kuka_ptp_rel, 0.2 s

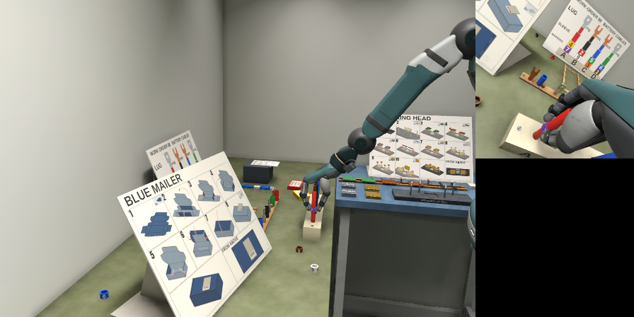R joints -3 19 126 -3 7, 558 44 909, 2 8 -100, 100 -5 2, 11, tips 15 34 124, 24 59 126, 6 60 126. Torso joints 591. Base. Camera 303 1157 1339, 40 -88 -25, -91 -41 0

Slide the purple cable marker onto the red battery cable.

PTP_REL {A1 0.04, A2 1.87, A3 0.14, A4 -2.04, A5 -0.39}
GRIP(12.6)
SET_thumb({thumb_x -0.2, thumb_y -7.8, thumb_z 1.2})
SET_index({index_x 0.5, index_y 5.3, index_z 0.7})
SET_middle({middle_x 0.0, middle_y 4.8, middle_z 0.8})
